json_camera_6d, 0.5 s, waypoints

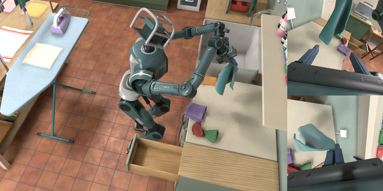R 539 -184 1665, 69 51 52, 72 -38 -59, 4. L 520 -284 1909, -4 96 -28, -99 -8 -12, 90. Base. Camera 2458, 0 -61 -79
{"right": {"position": [0.539, -0.184, 1.665], "rotation": [0.103, -0.776, 0.623, 0.718, -0.375, -0.587], "gripper": 0.004}, "left": {"position": [0.520, -0.284, 1.909], "rotation": [0.136, -0.271, -0.953, -0.990, -0.075, -0.119], "gripper": 0.090}, "base": [0.000, 0.000, 0.000]}

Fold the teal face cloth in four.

{"right": {"position": [0.539, -0.185, 1.665], "rotation": [0.102, -0.776, 0.622, 0.718, -0.375, -0.586], "gripper": 0.007}, "left": {"position": [0.518, -0.214, 1.864], "rotation": [-0.062, -0.256, -0.965, -0.976, -0.188, 0.113], "gripper": 0.090}, "base": [0.000, 0.000, 0.000]}
